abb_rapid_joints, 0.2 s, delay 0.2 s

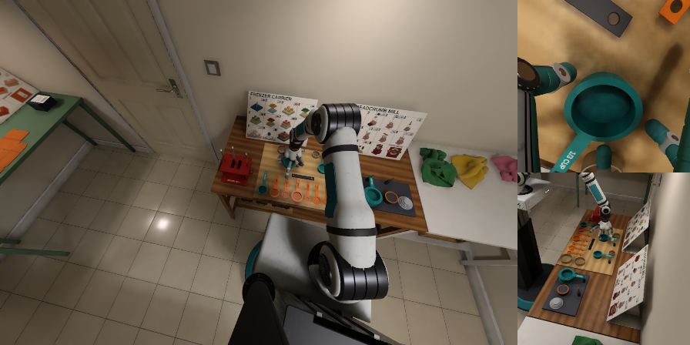R joints -20 64 85 0 31 -55, 603 198 43, 0 0 -100, 25 97 0, 91, tips 0 -54 146, 113 -37 129, 32 43 147, -31 43 147, -113 -37 129. Torso joints 886. Base. Camera 5 209 963, 45 14 -88, 31 -95 0
MoveAbsJ [-20.0,63.9,85.3,0.0,30.6,-55.4], vmax, fine, tool0;
g_MoveTo 91.0;
Set_thumb [0.0,-53.5,146.2];
Set_index [113.1,-36.6,128.8];
Set_middle [31.7,43.4,146.6];
Set_ring [-31.3,43.1,146.6];
Set_little [-112.6,-36.6,129.4];
Set_torso [886.1];
Set_base [0.0,0.0,0.0];

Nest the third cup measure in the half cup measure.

MoveAbsJ [-20.0,65.2,84.4,0.0,30.1,-55.4], vmax, fine, tool0;
g_MoveTo 91.1;
Set_thumb [0.0,-53.3,146.2];
Set_index [113.5,-36.6,129.2];
Set_middle [32.0,43.7,146.6];
Set_ring [-31.5,42.8,146.6];
Set_little [-112.1,-36.6,129.8];
Set_base [0.0,-0.1,0.0];
